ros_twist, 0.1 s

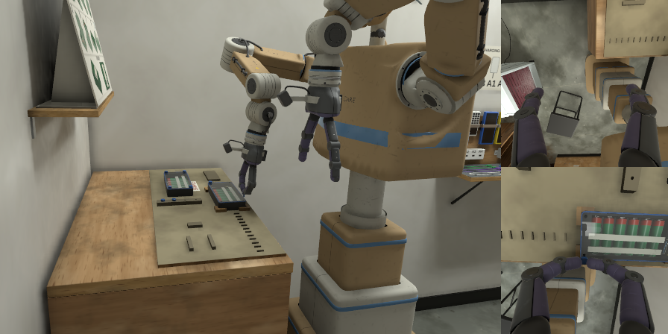R 327 -109 56, 17 0 -98, 0 -100 0, 6, tips 0 -12 131, 0 11 131. L 279 255 232, 0 0 -100, 0 -100 0, 126, tips 0 75 146, 0 -74 147. Base. Camera 608 942 413, -26 -93 -25, -96 26 4

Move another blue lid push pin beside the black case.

right_twist: {linear: {x: 0.001, y: -0.001, z: -0.025}, angular: {x: 0.00, y: 0.00, z: 0.00}}
right_gripper: {position: 0.000}
right_thumb: {thumb_x: 0.000, thumb_y: 0.000, thumb_z: 0.000}
right_index: {index_x: 0.000, index_y: 0.000, index_z: 0.000}
left_twist: {linear: {x: 0.000, y: 0.000, z: 0.000}, angular: {x: 0.00, y: 0.00, z: 0.00}}
left_gripper: {position: 0.126}
left_thumb: {thumb_x: 0.000, thumb_y: 0.000, thumb_z: 0.000}
left_index: {index_x: 0.000, index_y: 0.000, index_z: 0.000}
cmd_vel: {linear: {x: 0.000, y: 0.000}, angular: {z: 0.00}}
